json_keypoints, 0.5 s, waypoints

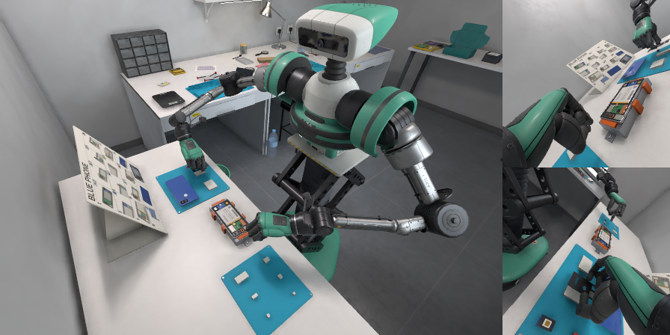R 431 -283 841, 0 4 -100, 0 100 4, 14, tips 17 26 106, 18 67 108, 6 45 65, -10 42 57, -22 41 52. L 452 124 874, 45 -36 -82, -63 52 -57, 0, tips 21 -44 80, 18 -45 123, 6 -44 74, -10 -40 66, -23 -39 60. Base. Camera 719 471 1527, -45 -60 -66, -81 59 2
{"right": {"points": [431.2, -287.7, 961.2, 431.4, -300.7, 840.7, 431.4, -266.3, 841.9], "thumb": [17.3, 26.2, 106.2], "index": [17.7, 66.7, 108.0], "middle": [6.1, 44.5, 64.5], "ring": [-9.7, 41.8, 57.4], "little": [-21.7, 41.1, 52.4]}, "left": {"points": [397.9, 167.3, 972.3, 445.3, 129.3, 868.4, 458.0, 119.0, 879.9], "thumb": [21.3, -43.5, 80.4], "index": [18.1, -44.7, 123.4], "middle": [5.8, -43.8, 74.2], "ring": [-10.1, -40.1, 66.4], "little": [-22.5, -39.0, 60.1]}, "base": [0.0, 0.0, 0.000]}

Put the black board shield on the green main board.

{"right": {"points": [440.0, -175.0, 969.9, 440.9, -185.1, 849.3, 440.5, -154.9, 850.6], "thumb": [17.6, 27.0, 106.1], "index": [18.3, 62.3, 106.5], "middle": [6.1, 44.5, 64.1], "ring": [-9.8, 41.7, 57.4], "little": [-21.5, 41.4, 52.0]}, "left": {"points": [394.9, 205.4, 975.4, 442.2, 166.6, 871.7, 454.8, 156.2, 883.3], "thumb": [21.4, -44.2, 80.2], "index": [17.6, -46.9, 123.8], "ring": [-10.3, -40.1, 66.6]}, "base": [-0.1, -0.3, 0.000]}
